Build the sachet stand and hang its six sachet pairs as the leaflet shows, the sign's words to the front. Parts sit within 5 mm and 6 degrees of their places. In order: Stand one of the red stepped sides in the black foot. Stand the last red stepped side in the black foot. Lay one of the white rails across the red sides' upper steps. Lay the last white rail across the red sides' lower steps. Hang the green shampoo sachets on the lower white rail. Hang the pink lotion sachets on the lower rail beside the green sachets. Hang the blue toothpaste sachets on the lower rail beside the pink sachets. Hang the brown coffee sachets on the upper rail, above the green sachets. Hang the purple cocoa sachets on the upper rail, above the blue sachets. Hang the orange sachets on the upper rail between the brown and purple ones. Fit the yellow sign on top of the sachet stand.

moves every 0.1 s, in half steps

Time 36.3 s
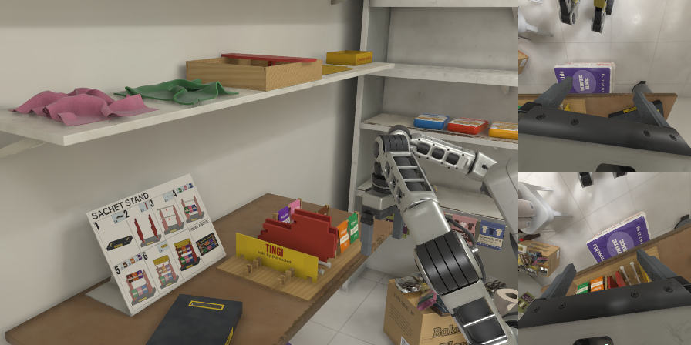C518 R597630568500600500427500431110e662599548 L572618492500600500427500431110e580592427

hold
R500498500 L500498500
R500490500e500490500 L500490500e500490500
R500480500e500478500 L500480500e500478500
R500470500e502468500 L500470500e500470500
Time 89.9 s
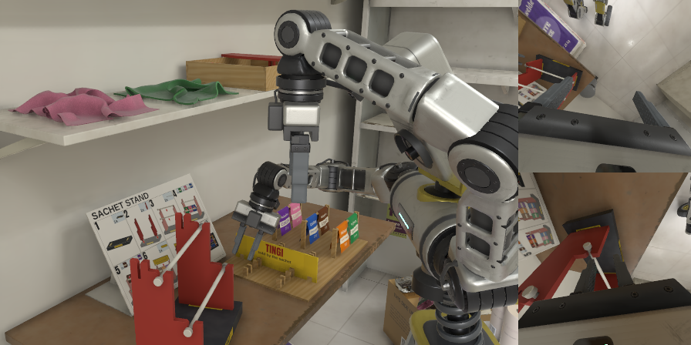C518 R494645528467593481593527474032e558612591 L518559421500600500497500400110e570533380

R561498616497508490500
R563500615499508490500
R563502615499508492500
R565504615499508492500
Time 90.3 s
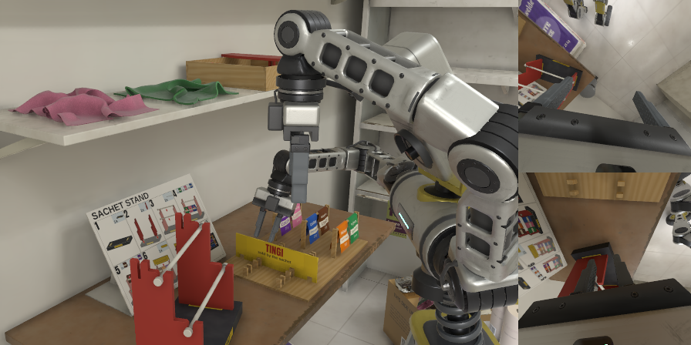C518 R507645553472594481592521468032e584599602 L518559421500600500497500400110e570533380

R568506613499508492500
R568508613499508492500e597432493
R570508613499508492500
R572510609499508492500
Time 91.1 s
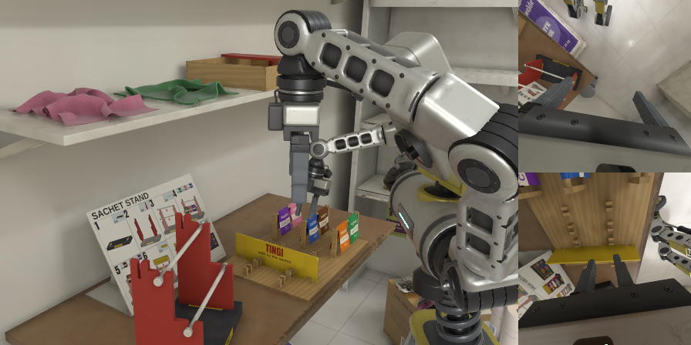C518 R542649605481596482589509455032e618576596 L518559420500600500497500400110e570533380

R585516599501506492500
R587516595501508494500
R594518591499508494500
R596520588499506492500
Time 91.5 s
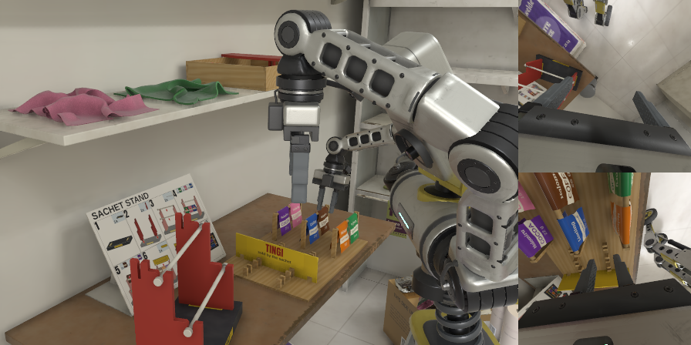C518 R562653626485597482586504450032e623575594 L518559420500600500497500400110e570533380

R599520582501506492500
R597522574501508494500
R593522561501506494500
R572518543500504496500
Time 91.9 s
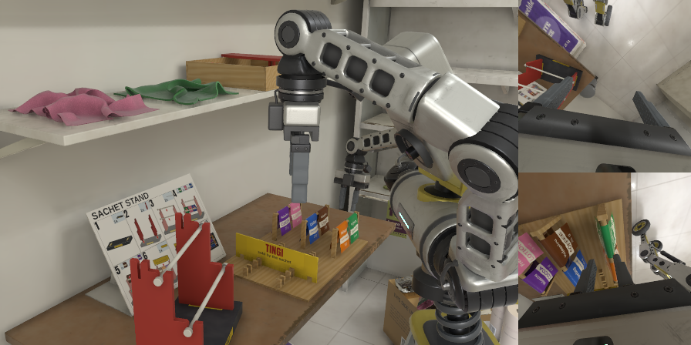C518 R582658641488598482584500446032e625577594 L518559421500600500497500400110e570533380

R548514525
R519506510
R504502502
hold
hold
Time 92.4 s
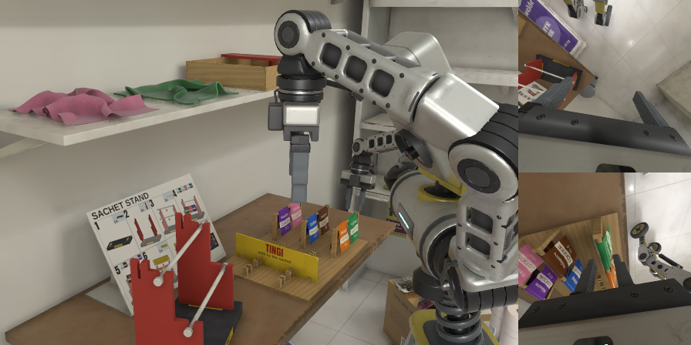C518 R587659643488598482584500445032e626579594 L518559420500600500497500400110e570533380

R496524496500500498513
R493546493
R491550491
R493542493
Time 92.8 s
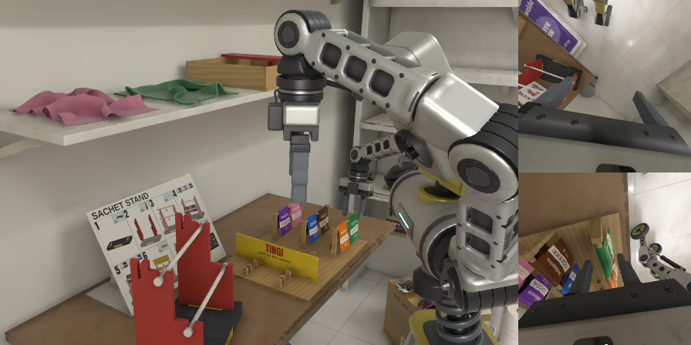C518 R586665642489598482584499446045e624581595 L518559421500600500497500400110e570533380

R496526496
hold
hold
hold
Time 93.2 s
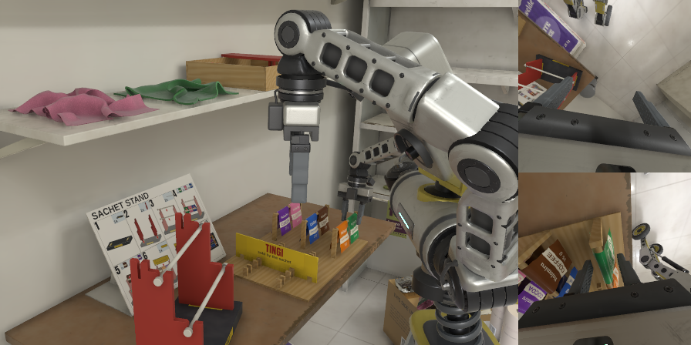C518 R585670641489598482584500445045e623582596 L518559421500600500497500400110e570533380

R500500500500500500473
hold
hold
hold
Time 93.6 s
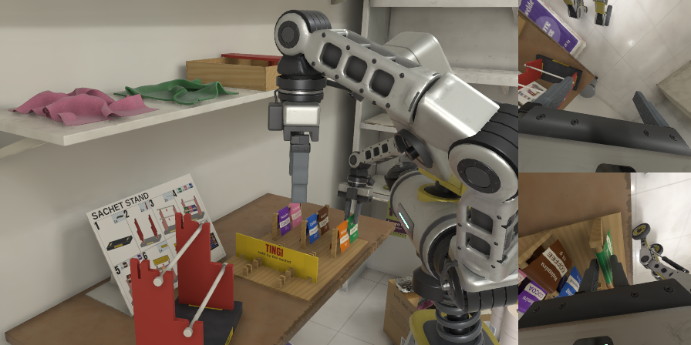C518 R585670641489598482584500445022e623582596 L518559420500600500497500400110e570533380

R500486500
R500458500
R500432500502500500495
R502418498
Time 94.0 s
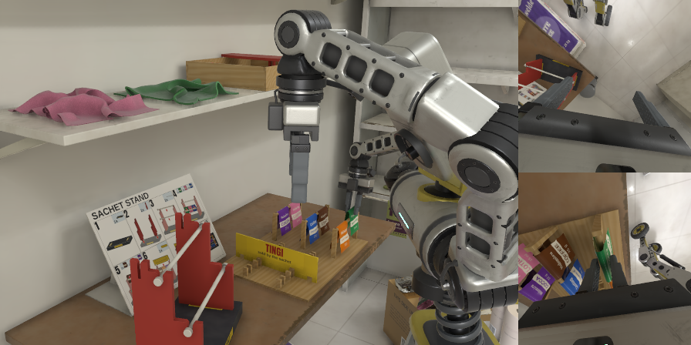C518 R585659641489598483584500445020e626579594 L518559420500600500497500400110e570533380

R498422498
R494440495498500500500
R477456484496500500500
R455466466492498499500
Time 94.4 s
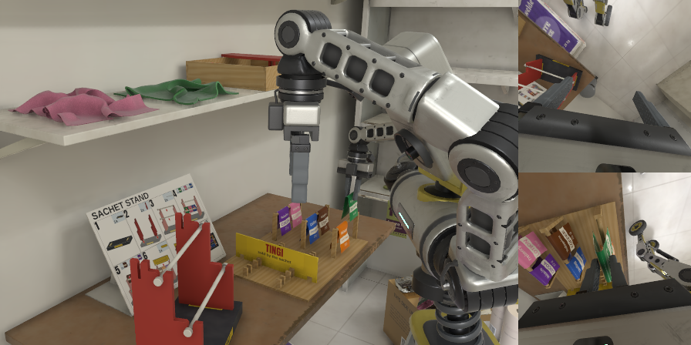C518 R581647638489598481584499446019e628574592 L518559421500600500497500400110e570533380

R431468445488496497500
R415468428486494497500
R407468417486492497500
R408472411486492499500e469496513
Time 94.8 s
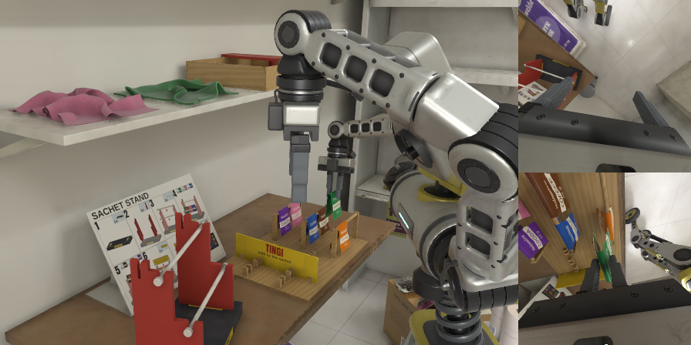C518 R563640622493596472586491451019e623573593 L518559421500600500497500400110e570533380

R412474407486492499500
R415476403486492499500
R417478402488492499500
R423480398488492501500
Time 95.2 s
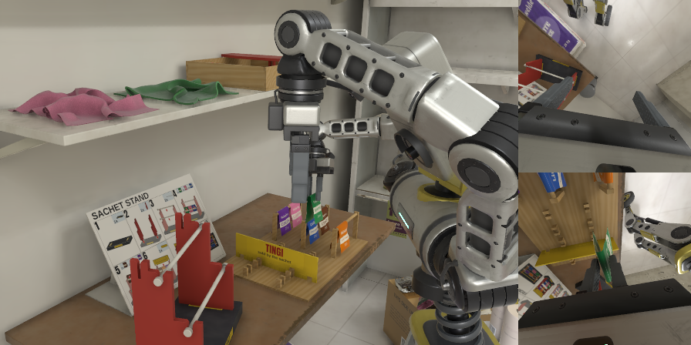C518 R544635600497593463589486457019e615575597 L518559421500600500497500400110e570533380

R426482394488492501500
R430484391490494503500
R432486389492494503500
R436488387494492503500
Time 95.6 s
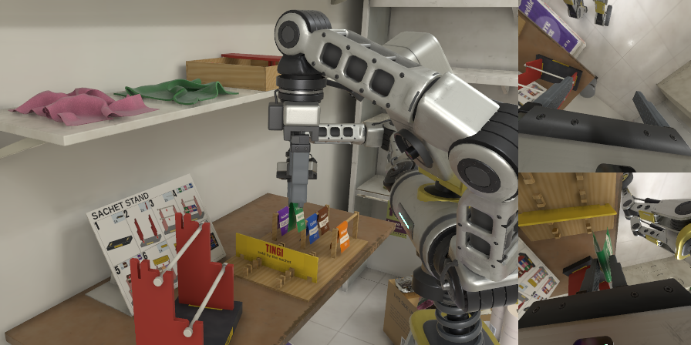C518 R529631576498590456592484463019e605582601 L518559421500600500497500400110e570533380

R441492386495492506500
R443496384497494508500
R445496382497494508500
R447498382499494508500
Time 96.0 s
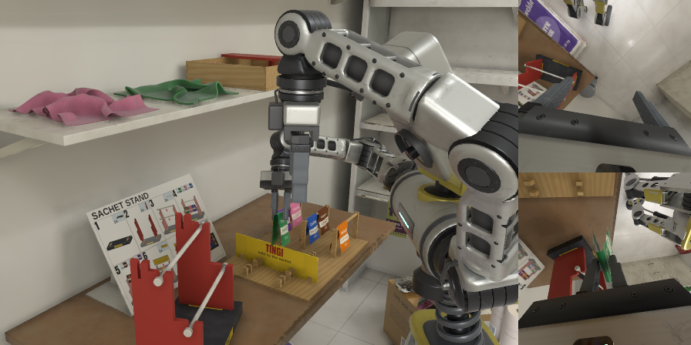C518 R519630553497589455594488468019e587597602 L518559421500600500497500400110e570533380

R449500383503494508500
R449502383505496511500
R447504382507496511500
R445506384511494511500e384528435
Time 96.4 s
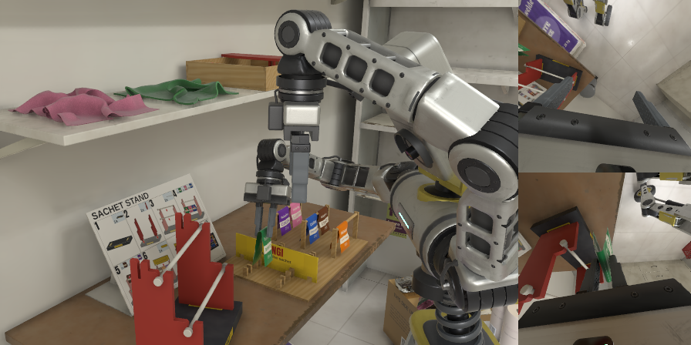C518 R506631524491591460596497472019e561611593 L518559421500600500497500400110e570533380

R443506386513496511500e389514425
R442506388513496511500
R438508390515496511500
R432510391517496514500
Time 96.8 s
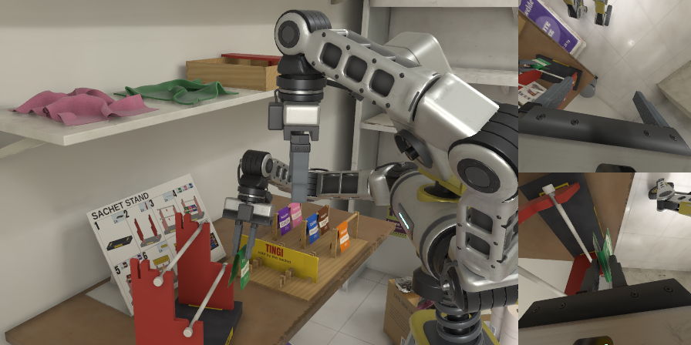C518 R492632500484594470597508476019e538612574 L518559421500600500497500400110e570533380

R430512397517498514500
R427512407517498512500
R433514423515498509500
R447518447511498507500
